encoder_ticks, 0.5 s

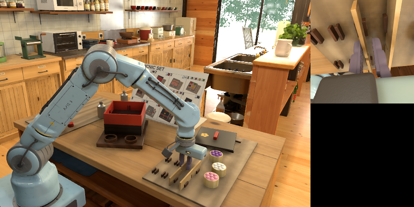R joints 59 34 10 97 -23 58 -61, 387 -413 36, -1 0 -100, 1 -100 0, 16. Torso joints 402. Base. Camera -310 -752 563, 78 52 -36, 56 -83 2
2717,2435,2167,3152,1782,2713,1353,16,402,0,0,2048

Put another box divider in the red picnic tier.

2722,2435,2169,3158,1790,2698,1353,0,402,0,0,2048
